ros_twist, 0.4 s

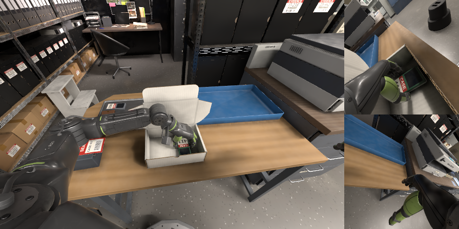R 406 -357 221, 0 0 -100, 100 0 0, 96, tips 15 -12 123, 21 106 124, 4 106 125, -13 107 122, -28 104 102. L 444 96 25, -1 0 -100, -46 89 1, 56, tips 15 -11 125, 21 -82 126, 4 -82 125, -12 -83 122, -28 -78 109. Base. Head 20 43. Camera 99 28 548, 69 25 -68, 34 -94 0

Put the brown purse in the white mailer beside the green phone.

right_twist: {linear: {x: 0.000, y: 0.000, z: 0.000}, angular: {x: 0.00, y: 0.00, z: 0.00}}
right_gripper: {position: 0.096}
right_thumb: {thumb_x: 0.000, thumb_y: 0.000, thumb_z: 0.000}
right_index: {index_x: 0.000, index_y: 0.000, index_z: 0.000}
right_middle: {middle_x: 0.000, middle_y: 0.000, middle_z: 0.000}
right_ring: {ring_x: 0.000, ring_y: 0.000, ring_z: 0.000}
right_little: {little_x: 0.000, little_y: 0.000, little_z: 0.000}
left_twist: {linear: {x: -0.011, y: 0.026, z: 0.163}, angular: {x: 0.01, y: -0.02, z: 0.00}}
left_gripper: {position: 0.068}
left_thumb: {thumb_x: 0.000, thumb_y: 0.010, thumb_z: 0.000}
left_index: {index_x: 0.000, index_y: -0.014, index_z: 0.000}
left_middle: {middle_x: 0.000, middle_y: -0.011, middle_z: 0.000}
left_ring: {ring_x: 0.000, ring_y: -0.008, ring_z: 0.000}
left_little: {little_x: 0.000, little_y: -0.026, little_z: 0.000}
cmd_vel: {linear: {x: 0.000, y: 0.000}, angular: {z: 0.000}}
head: {pan: 0.00, tilt: 0.00}
